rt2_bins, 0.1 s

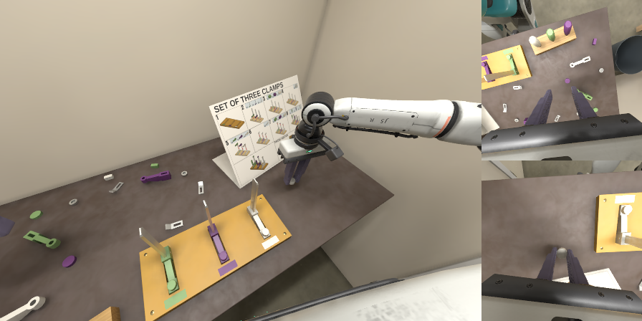R 447 -263 894, 1 0 -100, -6 100 0, 26. L 340 370 1069, 0 0 -100, -15 99 0, 50. Base. Camera 149 -18 1340, 68 -15 -72, -22 -97 0

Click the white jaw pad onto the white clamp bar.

0 115 142 134 128 128 132 254 128 128 128 128 128 128 156 128 128 128
